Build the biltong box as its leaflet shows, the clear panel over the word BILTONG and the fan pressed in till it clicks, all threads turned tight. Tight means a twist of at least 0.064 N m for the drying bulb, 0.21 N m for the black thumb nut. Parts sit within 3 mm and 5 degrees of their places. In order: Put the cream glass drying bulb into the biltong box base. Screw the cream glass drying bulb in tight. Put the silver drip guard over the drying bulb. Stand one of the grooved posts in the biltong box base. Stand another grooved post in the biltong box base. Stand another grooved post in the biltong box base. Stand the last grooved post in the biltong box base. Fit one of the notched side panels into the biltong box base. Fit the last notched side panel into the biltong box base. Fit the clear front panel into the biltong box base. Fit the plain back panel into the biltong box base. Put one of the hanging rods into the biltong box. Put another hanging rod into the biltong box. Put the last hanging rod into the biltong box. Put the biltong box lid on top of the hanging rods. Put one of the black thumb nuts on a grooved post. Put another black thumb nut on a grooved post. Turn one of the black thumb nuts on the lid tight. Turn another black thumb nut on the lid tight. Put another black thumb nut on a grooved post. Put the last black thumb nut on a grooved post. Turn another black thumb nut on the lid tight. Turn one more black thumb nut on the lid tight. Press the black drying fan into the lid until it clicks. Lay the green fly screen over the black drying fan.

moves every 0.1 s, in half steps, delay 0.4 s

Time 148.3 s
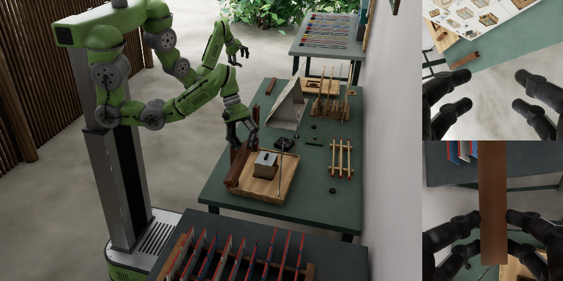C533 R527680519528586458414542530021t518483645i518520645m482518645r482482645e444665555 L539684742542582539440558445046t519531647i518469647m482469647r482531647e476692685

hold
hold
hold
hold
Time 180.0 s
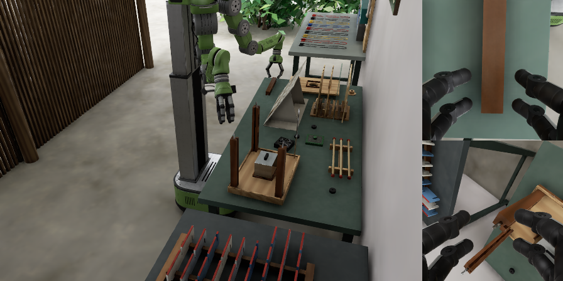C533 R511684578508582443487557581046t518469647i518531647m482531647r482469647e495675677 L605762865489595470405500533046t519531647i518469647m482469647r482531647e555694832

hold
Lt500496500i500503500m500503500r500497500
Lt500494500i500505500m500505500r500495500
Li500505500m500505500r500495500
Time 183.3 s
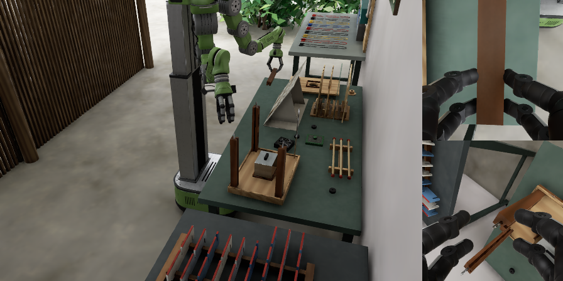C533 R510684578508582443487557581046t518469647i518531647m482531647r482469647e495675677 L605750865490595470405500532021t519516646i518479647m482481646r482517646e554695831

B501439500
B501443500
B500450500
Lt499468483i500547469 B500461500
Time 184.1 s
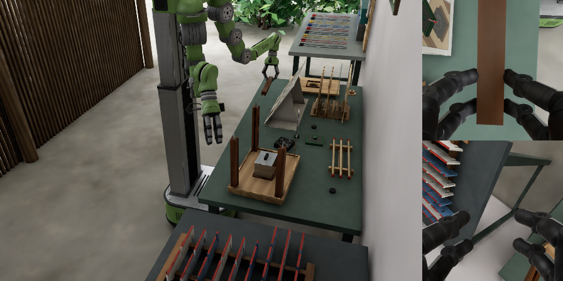C533 R497685538508582444487557581046t518469647i518531647m482531647r482469647e482675638 L591749825490595471405500532021t519516646i518479647m482481646r482517646e541695793

hold
hold
hold
hold
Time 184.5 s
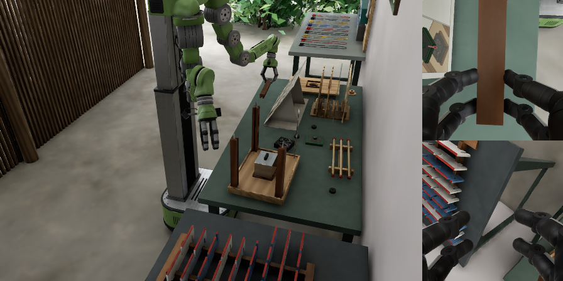C533 R494685532508582444487557581046t518469647i518531647m482531647r482469647e479675632 L589749819490595471405500532021t518516646i518479647m482481646r482517646e539695786

hold
hold
hold
L498492511505504505500
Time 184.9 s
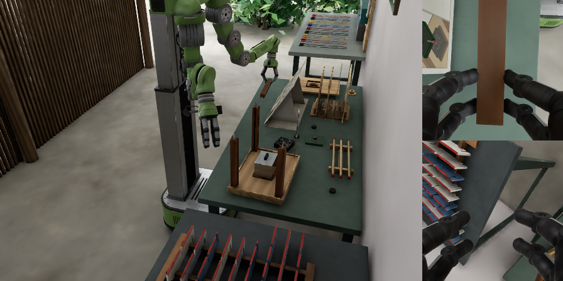C533 R495684533508582443487557581046t518469647i518531647m482531647r482469647e479675632 L589750820490595471405500532021t518516646i518479647m482481646r482517646e539695786

L498484519514510509500
L499474529522514513500
L498470535527518516500
L498466544529520518500
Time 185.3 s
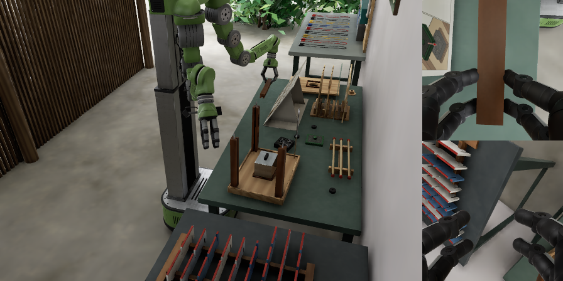C533 R495684533508582443487557581046t518469647i518531647m482531647r482469647e479675632 L589750820490595471405500532021t518516646i518479647m482481646r482517646e539695786

L498468544529520520500
L498468544531520519500
L496468544531520519500
L496468542531520519500
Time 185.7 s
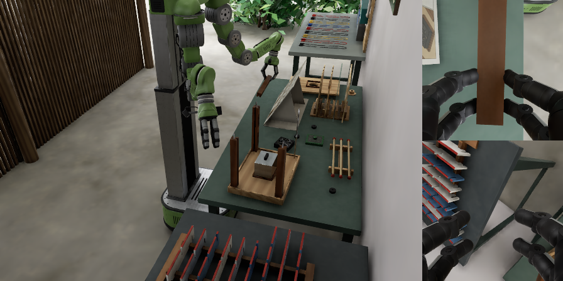C533 R495684533508582443487557581046t518469647i518531647m482531647r482469647e479675632 L589746825482597482408490538021t518516646i518479647m482481646r482517646e542693786

L496468542531520519500
L499466539531522519500
L503460538531520519500
L509448529531518519500
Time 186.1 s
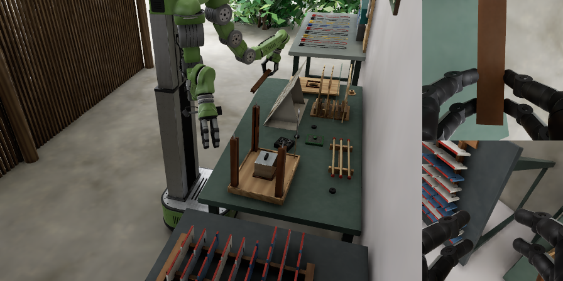C533 R495684533508582443487557581046t518469647i518531647m482531647r482469647e479675632 L588740834468595507417469547021t518516646i518479647m482481646r482517646e547691785

L513434521531516519500
L518424514532514521500
L522418513532514521500t500469483i500547468m500543475
L522418513532514521500
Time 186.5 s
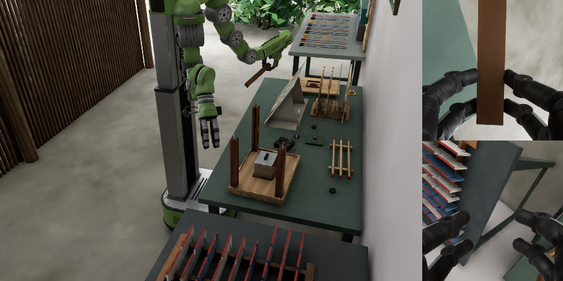C533 R495684533508582443487557581046t518469647i518531647m482531647r482469647e479675632 L588732845458584535431445548021t518516646i518479647m482481646r482517646e549690783

L520418514533514519500
L520418514533514519500
L522418513534514521500
L522418513534514521500
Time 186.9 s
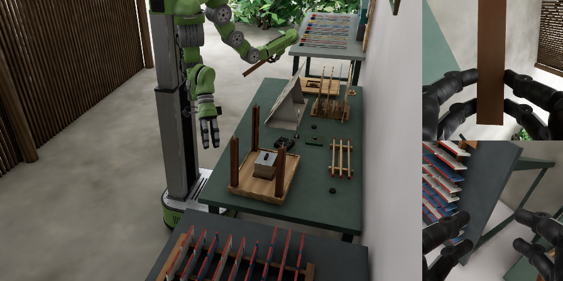C533 R495684533508582443487557581046t518469647i518531647m482531647r482469647e479675632 L592717849453567557445427540021t518516646i518479647m482481646r482517646e553688780

L521418509532512521500
L521414495533510519500
L524410480535508518500
L524406463535506518500
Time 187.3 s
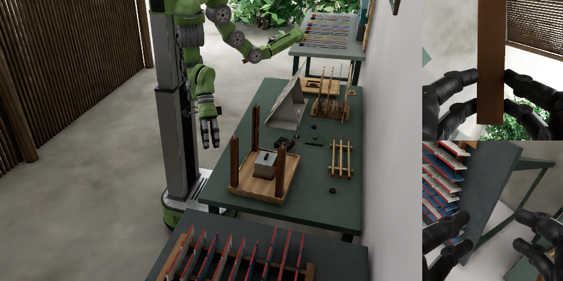C533 R495684533508582443487557581046t518469647i518531647m482531647r482469647e479675632 L596699853452545575460412526021t519516646i518479647m482481646r482517646e557687777

L524404455535504518500
L525404451535504516500
L525404451535502516500
L525404451535502516500
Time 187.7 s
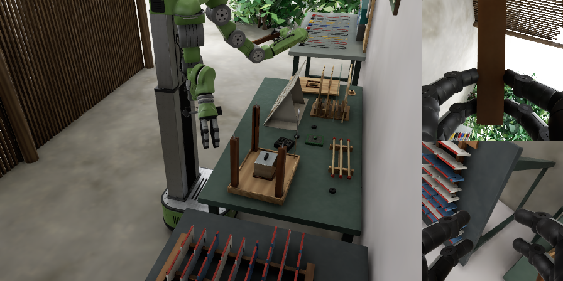C533 R495684533508582443487557581046t518469647i518531647m482531647r482469647e479675632 L602681852454519586473404507021t519516646i518479647m482481646r482517646e559685774

L526404453535502518500
L524404453535504518500
L523406451535504516500
L519410442536500514500
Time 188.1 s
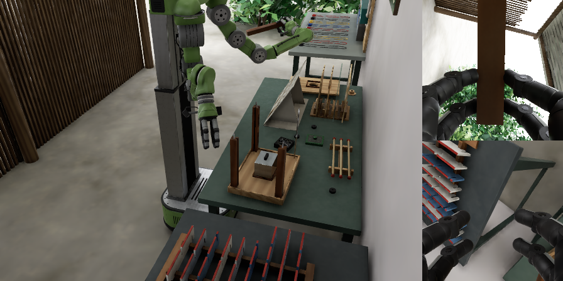C533 R495684533508582443487557581046t518469647i518531647m482531647r482469647e479675632 L607661842455492589484403484021t519516646i518479646m482481646r482517646e562684770

L517416432536498512500
L512426421533496510500
L508436412533494509500
L505440408532492507500
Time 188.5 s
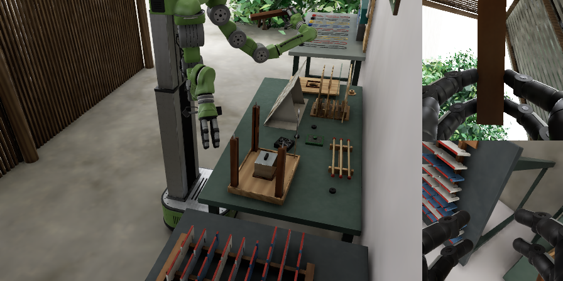C533 R495684533508582443487557581046t518469647i518531647m482531647r482469647e479675632 L613640832460466585495408461021t519516646i518479646m482481646r482517646e565682766

L504444413530494505500
L499464445519496504500
L497484480
hold
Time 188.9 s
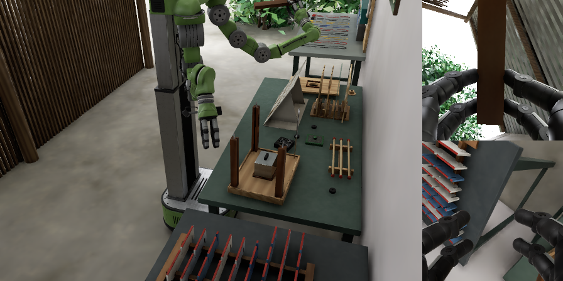C533 R495684533508582443487557581046t518469647i518531647m482531647r482469647e479675632 L616624816461445573502420440021t519516646i518479646m482481646r482517646e567680763

hold
L497502505502500500500
hold
L500486482507498502500
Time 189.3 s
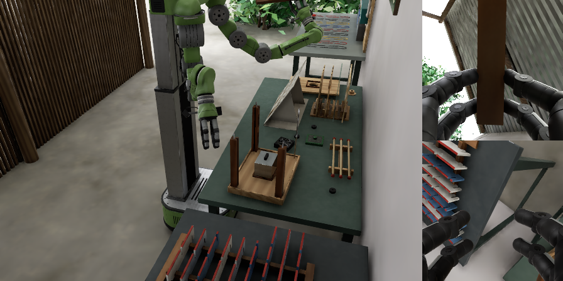C533 R495685532508582443487557581046t518469647i518531647m482531647r482469647e479675632 L617616803460434564506429430021t519516646i518479646m482481646r482517646e568680760

L501462444517496504500
L503444417528494506500
L502438407532492505500t500469484i500547467r500458472
L504438406532492507500
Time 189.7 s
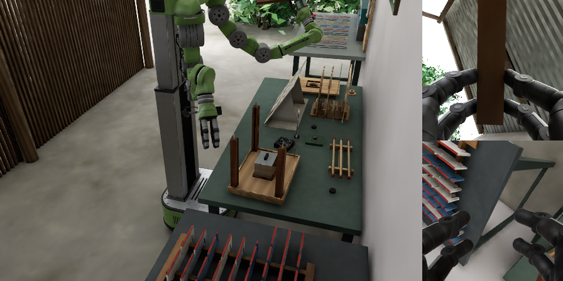C533 R495684533508582443487557581046t518469647i518531647m482531647r482469647e479675632 L617617803460433563505430429021t519516646i518479646m482481646r482517646e568680760

L502440407532492507500
L500448405532492505500
L495458401531490501500
L489470396530488497500
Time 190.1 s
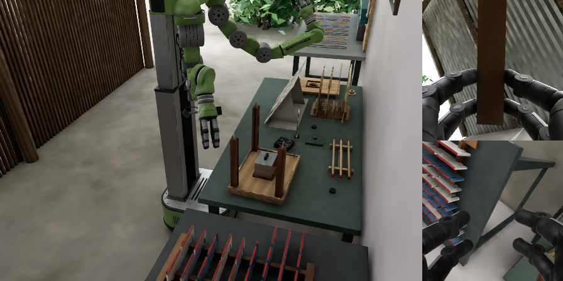C533 R495684533508582443487557581046t518469647i518531647m482531647r482469647e479675632 L618607788460423550510442419021t519516646i518479646m482481646r482517646e569678757

L484480391532486494500
L482486391531486493500
L480488392531486493500
L481488394529486493500
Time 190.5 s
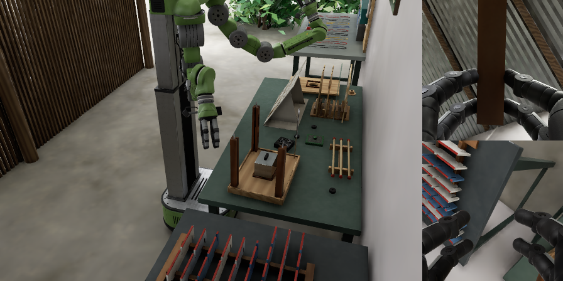C533 R495684533508582443487557581046t518469647i518531647m482531647r482469647e479675632 L618596768460414530517461409021t519516646i518480646m482481646r482517646e571676753

L481488394529486493500m499542476
L482488391529486493500
L483488393529486493500
L482488391531486493500
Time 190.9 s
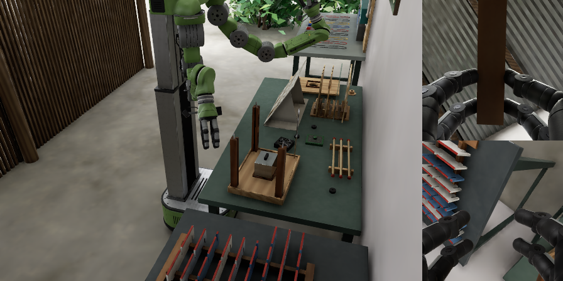C533 R495685532508582443487557581046t518469647i518531647m482531647r482469647e479675632 L615593744454412507524479405021t519516646i518480646m482481646r482517646e572674749

L481492394531486491500
L479502394530484489500
L477516396529484485500
L476526399528484481500
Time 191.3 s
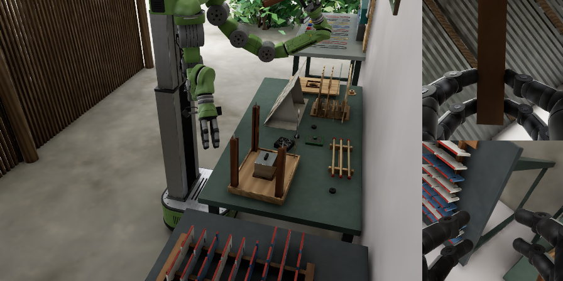C533 R495685533508582443487557581046t518469647i518531647m482531647r482469647e479675632 L611591721449415486532497405021t519516646i518480646m482481646r482517646e572673744

L474532399528482479500
L474534399527482477500
L474534401529482476500
L474534401529484476500
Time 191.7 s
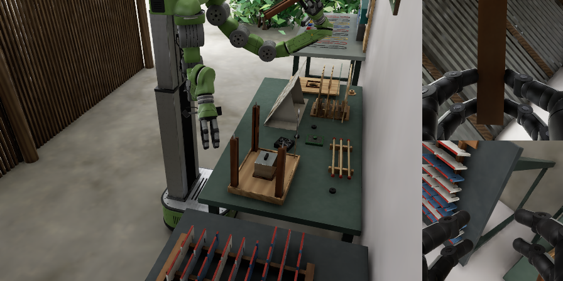C533 R495685532508582443487557581046t518469647i518531647m482531647r482469647e479675632 L607592698445425464542513410021t519516646i518480646m482481646r482517646e573670739

L474534401527484477500
L474534401527484477500
L477536405529482475500
L481540414528482473500
